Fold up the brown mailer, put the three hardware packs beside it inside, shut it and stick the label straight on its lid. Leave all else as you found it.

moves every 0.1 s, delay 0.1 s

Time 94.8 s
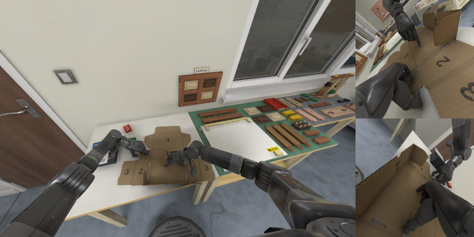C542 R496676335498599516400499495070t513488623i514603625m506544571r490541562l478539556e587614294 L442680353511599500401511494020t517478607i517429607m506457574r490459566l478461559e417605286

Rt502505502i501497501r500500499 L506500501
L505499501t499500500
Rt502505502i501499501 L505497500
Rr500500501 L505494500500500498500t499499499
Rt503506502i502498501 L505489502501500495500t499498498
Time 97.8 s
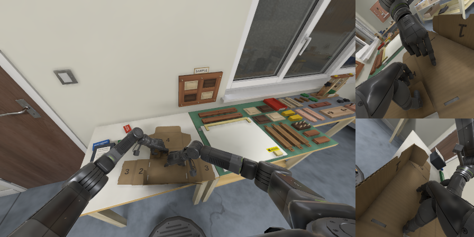C542 R496677336498599516400499496070t512488623i513603624m506544573r490541565l479539558e587614294 L472677355511599499401511494020t517478606i517429607m506457574r490459566l478461559e426607287

L471480498491501500500
L470486499490501500500
L472490500490501501500m500500501
L478488502490500503500
L486478505490500507500
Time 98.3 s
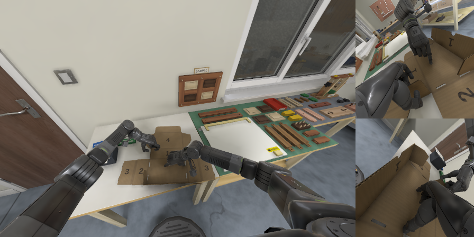C542 R496677336499599516400499496070t512488623i513603624m506544573r490541565l479539558e587614294 L459667354511598485401510494020t517478606i517429607m506457573r490459566l478461559e424600292

L493473507492501509500
L497481505495501506500
hold
hold
hold
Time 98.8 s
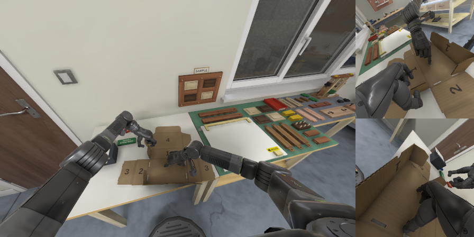C542 R496677335499599516400499496070t512488623i513603624m506544573r490541565l479539558e587614294 L454659356502597474400500494020t517478606i517429607m506457574r490459566l478461559e429591298

hold
Lt500498502i502504502m500506500r500505501l502503501
Lt501490504i503506503m500501505r499500506l501500506
Li503506503m499497509r499498509l500499507
Lt501493503i503507502m499496510r498498509l498499508
Lt500498503i502507502m499496509r499497509l498498508
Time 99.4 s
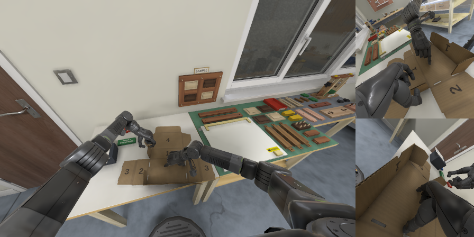C542 R496677335498599516400499496070t512488623i513603624m506544573r490541565l479539558e587614294 L454659356502597474400500494010t518471610i519434610m506458579r490460571l479462564e429591298

Lt500500503i501507501m500495509r499496509l499497508
Lt499501504i500505502m500494509r500496509l499496508
Lt499502504i499502502m500493509r500495509l499496507
Lt499503504i500499503m500492509r500494509l500495507
Lt499504504i500497503m500492508r500493508l500494507
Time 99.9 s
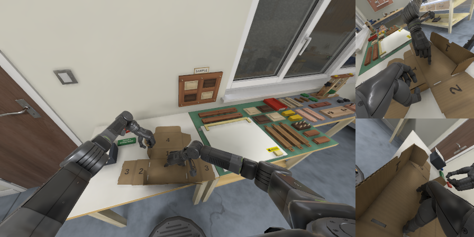C542 R496677335498599516400499496070t512488623i513603624m506544573r490541565l479539558e587614294 L454659356502597474400500494008t517469615i521442613m505450594r489455586l477458577e429591298

Lt499503504i500497503m500491508r500492508l500494507
Lt500503503i500497503m500490507r500492508l498493507
Lt500503503i500497503m500489507r500491507l500492506
Lt500505503i500497503m500489506r500490507l500492505
L500499500t499506503i500497503m499488506r500489506l501492505
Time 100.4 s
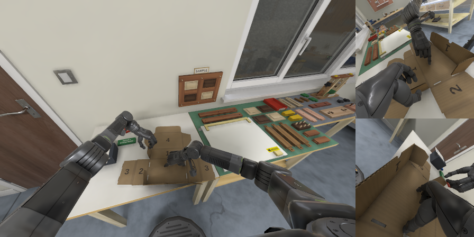C542 R496677335498599516400499496070t512488623i513603624m506544573r490541565l479539558e587614294 L454659356502597474400500494023t516474621i521438618m505436607r489443599l476448588e429591298

Li500497503m499487505r500489506
L500499499i500496502m499487504r500490505l500496504
Li500496502m500490503r500492504l500497503
Li500496502m500493503r500494504l500497503
Li500496502m500495503r500496503l500497503
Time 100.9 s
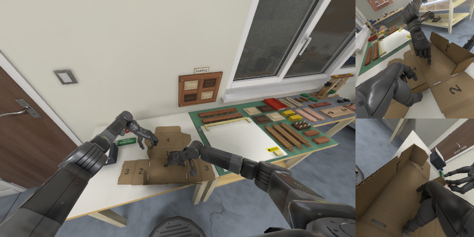C542 R496677335499599516400499496070t512488623i513603624m506544573r490541565l479539558e587614294 L454659355502597474400500494041t515480624i521432622m504417615r489427608l477439594e428592297

Li500496502m500496503r500496503l500497503
L500503501m500496503r500496503l500497503
L501509501i500498501m500496503r500496503l500497503
L501511502m500496503r500497503l500497502
L501509501m500495502r500496503l500497502e527487510
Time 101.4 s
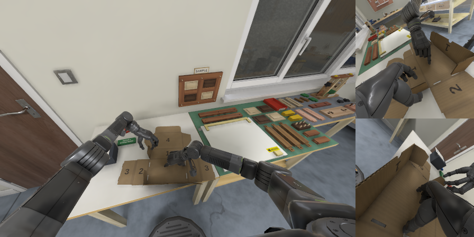C542 R496677336498599516400499495070t512488623i513603624m506544573r490541565l479539558e587614294 L455660356502597474400500494047t515480624i521427625m504409620r489421613l476434599e431591298

L501504500m500495502r499496503l500496502e522489507
Lm500495502r499496502l500497502e511495502
Lm500495502r500496502l500497502
Lm500495502r500495502l500497502
Lm500495501l500496502
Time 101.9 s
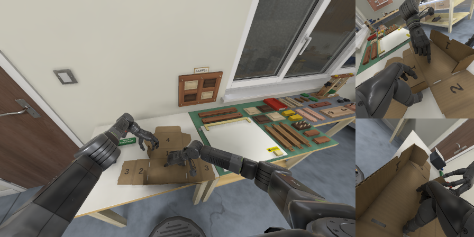C542 R496676335499599516400499496070t512488623i513603624m506544573r490541565l479539558e587614294 L455663356502597474400500494052t515480624i521426625m504401623r488414617l476429602e439587302

Lm500495501r500496502l500496502e496502499
L500501502502500500500m500496501r500496502l500496501e477513492
L500501501504500500500m500497501r500495502l500496501
L499501498505500500500r500495501l500496501
L500501498506500500500r500494501l500496501
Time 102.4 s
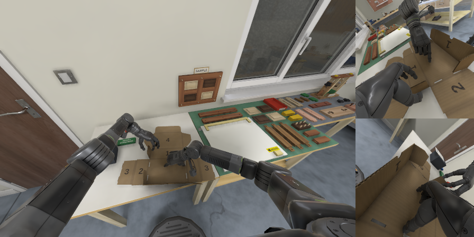C542 R496677335499599516400499496070t513488623i514603624m506544573r490541565l479539558e586614294 L455663356501597477400500494055t515480624i521426625m504394625r488407620l476423605e431591298

L501502499507500500500r500494501l500496501
L501503499509500500500r500495501l500496501
L500502499507500500500r500495500l499496501
Lr500494500l499496500
L501499501501500500500l499495500
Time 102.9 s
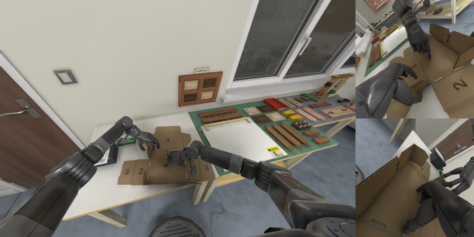C542 R496677336499599516400499496070t512488623i513603624m506544573r490541565l479539558e587614294 L455664356501599489400500494056t515480624i521426625m504394625r488398622l476416607e418598291

Ll499495500
L500500500l500496500
Ll500496499
Lt500493500i500508501l499495499
Lt500480500i501515497
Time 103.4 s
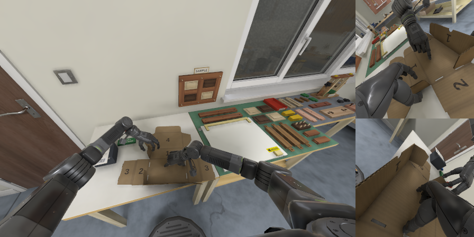C542 R496677336499599516400499496070t512488623i513603624m506544573r490541565l479539558e587614294 L455664356501599490400500494056t515480624i521426625m504394625r488393622l475409607e418599290

Lt502474496i501516496l499497499
Lt503473493i500515495l500496499
Lt503480493i499515494l500497499
Lt503481492i498514493l500497499
Lt505473487l499496498
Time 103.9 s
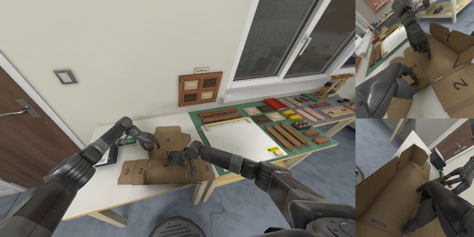C542 R496677335498599516400499496070t512488623i513603624m506544573r490541565l479539558e587614294 L455665356501599490400500494023t517456622i522443622m504394625r488393622l473402605e418599290

Lt505472486l499497499
Lt505472486
Lt505473485i500517493l500498499
Ll500497499
hold
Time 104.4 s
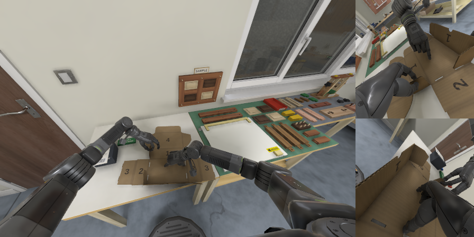C542 R496677336498599516400499496070t512488623i513603624m506544573r490541565l479539558e587614294 L455665356501599490400500494019t517450621i521438623m504394625r488393622l472398604e418599290

hold
L496498498501500501500
L493497495502501502500
L494496491502501503500
L498496489503500503500
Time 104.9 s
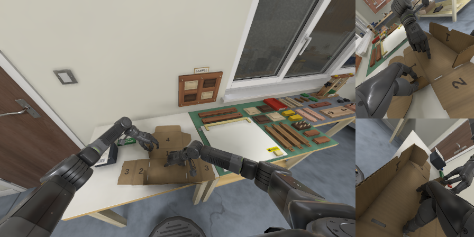C542 R496677335499599516400499496070t512488623i513603624m506544573r490541565l479539558e587614294 L453664355499600491400499494019t518449621i523437623m504394625r488393622l473397603e415599289

L502496486504500503500
L505496483504501504500
L506498480504501504500
L505500480504501504500
L503502480504501505500
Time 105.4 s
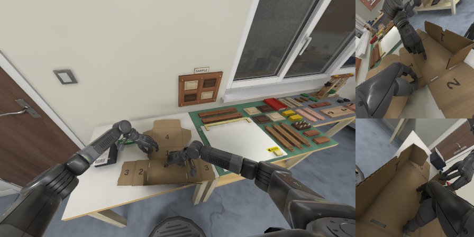C542 R496677335498599516400499495070t512488623i515603624m506544573r490541565l479539558e587614294 L454662349493600498400493494019t517449621i522437624m504394625r488393622l473397603e406601281

L503504480504501505500
L503507480503501505500
L503509480503502504500
L502511481503502505500
L502513483502502505500
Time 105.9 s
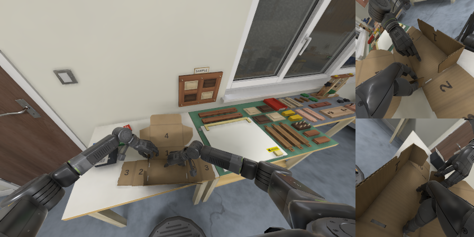C542 R496677335498599516400499495070t512488623i514603624m506544573r490541565l479539558e587614294 L455663342485599508401486494019t517449621i522437624m504394625r488393622l473397603e399603274

L501514486502501504500
L501515487501501504500
L501516489501501504500
L501516492
L500516495499501502500
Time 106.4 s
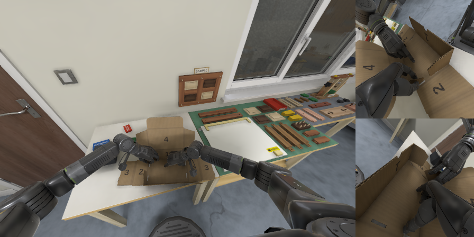C542 R496677336498599516400499495070t512488623i514603624m506544573r490541565l479539558e587614295 L455667337479597515402480494019t519449621i522436624m504394625r488393622l473397603e396605270

L499517498
L499518500
L499519502
L498520503
L498521504t496494496
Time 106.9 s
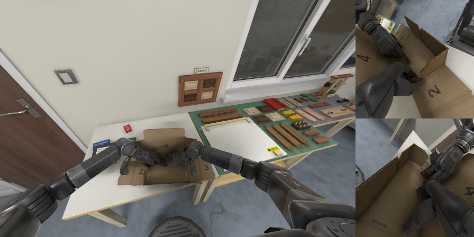C542 R496677336498599517400499495070t511488623i513604624m506544573r490541565l479539558e587614295 L456672335479597515402480495019t522449621i522436624m504394625r488393622l473397603e397607270

L497521503t491497496
Lt487497497
L494518503t486490493
Lt487481490
hold
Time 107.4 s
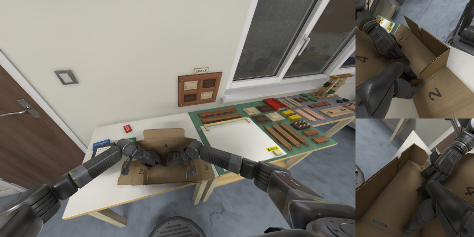C542 R496677337499599517400499495070t511489623i513604624m506544573r490541565l479539558e586614296 L457673336480597515402481495022t519456621i522443621m504394625r488393622l473397603e398607271

R502507500i502499501l500500501 L493516503
R499502500t505501501i502500500r500500501 L495516501t498483492
R498490500t505499500i502501500m500500501 L495516500m501500500
R499475500
R509465500499501501500i501504499 Lm502500500
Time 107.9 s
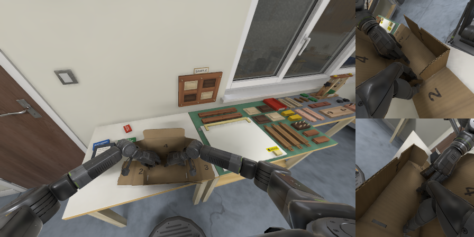C542 R496676336499599516400500495068t514489623i515602625m506544573r490541565l478539559e586614296 L457673335480597515402481494022t519456621i521443620m504394625r488393622l473397603e398608270

R526467499497501502500t500499500i500502499 Lt496482492m502499500
R542474499494502503500 Lt495482492
R552480499493502503500
R556485500493502503500
R556487502494502504500
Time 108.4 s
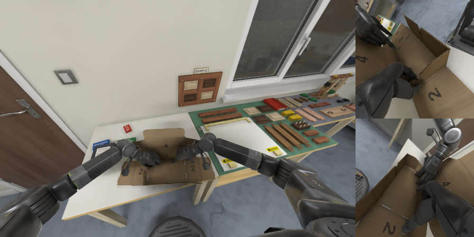C542 R511661334496599510400496498070t515488623i515602625m506544574r490541565l478539559e602605293 L457673335480597515402480494022t519456621i522443620m505394625r488393622l473397603e397608269

R557489505495502504500
R556490507495501504500
R551493512496500504500
R541497519497500505500
R527503531498500505500
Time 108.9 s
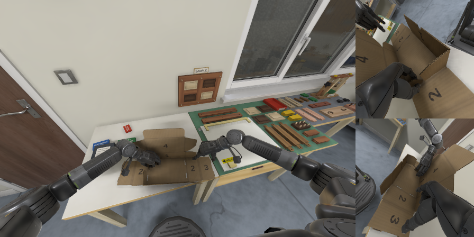C542 R539655336488599502401488501069t515488623i515602625m506544574r490541565l478539559e618595282 L457673335480597516402480494022t519456621i522443620m505394625r488393622l473397603e397608269

R515510544499500503500e482509519
R502518547499500502500e471514527
R491528539
R485532521
R483527502
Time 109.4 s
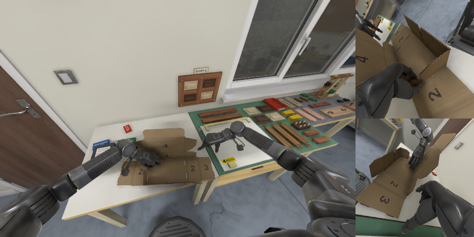C542 R546662355482598500402482501069t515488623i515602625m506544574r490541565l478539559e608600291 L457673335480597515402480494022t519456621i522443620m505394625r488393622l473397603e397608269

R486518485
R491509473
R491504469
R485501470i500505498
R479501473500504499500i501506498
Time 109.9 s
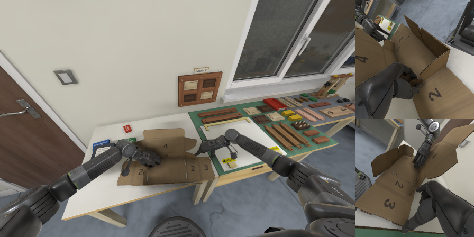C542 R540670347482598500402482501069t515488623i515602625m506544574r490541565l478539559e608604287 L457673335480597516402480494022t519456621i522443620m505394625r488393622l473397603e397608269

R477501477500511499500e513496487
R476501480500516500500i501507498e512495489 Lt498482492m499500500
R474499485500518500500i501506498e507498492 Lt497482492m498500500
R470498489499519501500 Lt496482492
R466498493499519501500i503511496 Lt495482492m497499501
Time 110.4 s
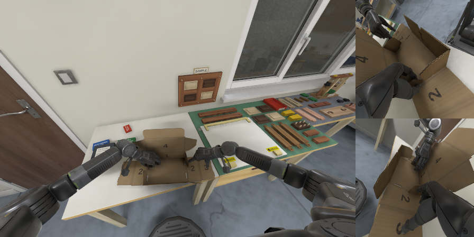C542 R530670336484599504404483521068t515488623i513599625m506544574r490541565l478539559e614602281 L456673335480597516402480494022t519456621i522444620m504394625r488393622l473397603e397608269

R463498498499519501500i504517495 Lt494481491
R462498503500519500500i505526493 Lt493481491m499498501
R469498510500520499500i504517493
R479499512500520499500
R487500511500516500500
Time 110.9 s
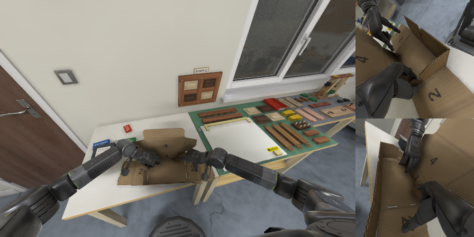C542 R515668334485598509417483553074t515488623i517611622m506544574r490541565l478539559e607613277 L457673335480597516402481495022t518456621i521444621m502394626r488393622l473397603e397608269

R494500508500509500500i500503499
Ri499503499 L494516500
Ri497503498
Ri495502499
R501501503500499499500t500502501i495497501
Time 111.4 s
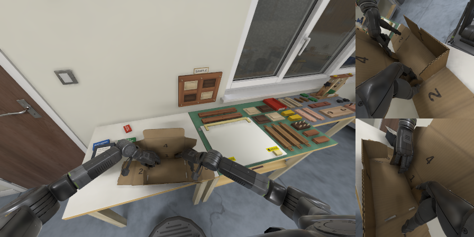C542 R511668337486598511425482564073t515488623i520610623m506544574r490541565l478539559e601619275 L457673335480597516402481494022t518456621i521444621m502394626r488393622l473397603e397608270

R507502498500493499500t500508501i495490502
R514502494500485499500t500511501i497486502
R520501493499481499500t500512501i499487502
R523500497499481500500t500510498i500488496
R526498500499481500500t500511491i500487488
